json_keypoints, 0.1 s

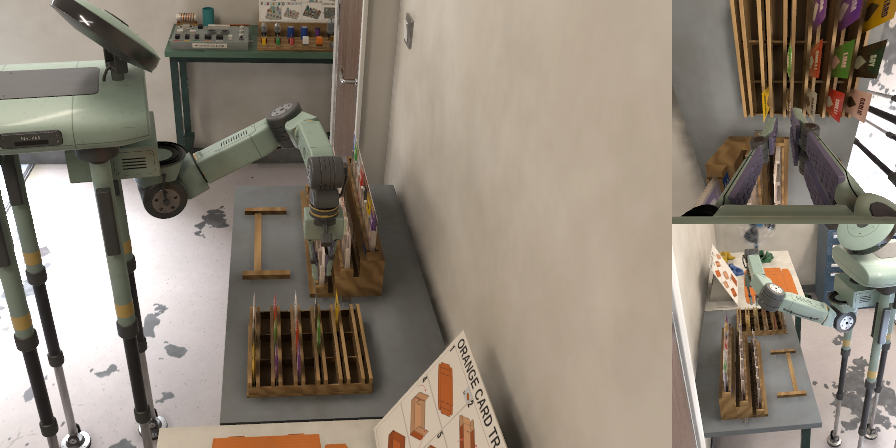R 555 -349 180, 0 1 -100, -99 17 0, 16. Base. Camera 222 -1566 1108, 24 81 -54, 97 -26 4
{"arm": {"points": [554.8, -350.0, 299.6, 572.8, -352.3, 179.6, 537.3, -346.3, 179.6]}, "base": [0.0, 0.0, 0.000]}

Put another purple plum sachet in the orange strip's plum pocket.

{"arm": {"points": [520.9, -406.8, 288.6, 538.9, -410.0, 168.6, 503.4, -403.9, 168.5]}, "base": [-0.1, 0.0, 0.000]}
